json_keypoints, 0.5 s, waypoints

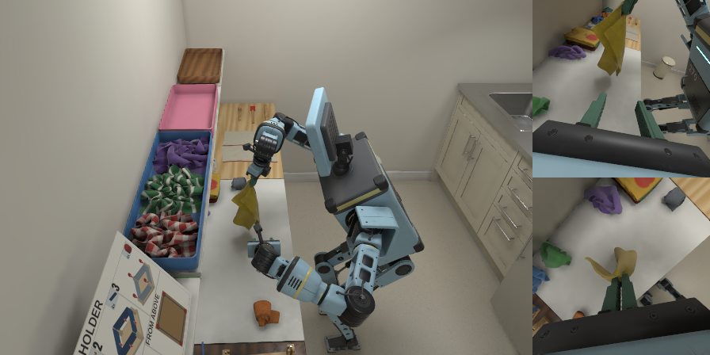R 496 0 341, 24 -14 -96, -53 -85 -1, 5. L 466 263 275, 0 -84 -54, -100 -1 2, 51. Base. Camera 518 1239 1348, -5 -78 -62, -100 5 2
{"right": {"points": [466.8, 17.8, 455.6, 502.6, 11.0, 340.6, 489.6, -10.0, 340.5]}, "left": {"points": [466.6, 364.6, 339.7, 430.4, 263.2, 275.9, 501.5, 263.6, 274.7]}, "base": [0.0, 0.0, 0.000]}

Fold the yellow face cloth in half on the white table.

{"right": {"points": [476.3, 15.7, 493.8, 499.4, 8.8, 375.5, 480.5, -8.4, 375.6]}, "left": {"points": [470.0, 342.9, 342.2, 433.7, 235.0, 290.1, 504.8, 235.1, 288.9]}, "base": [-0.1, 0.1, 0.000]}
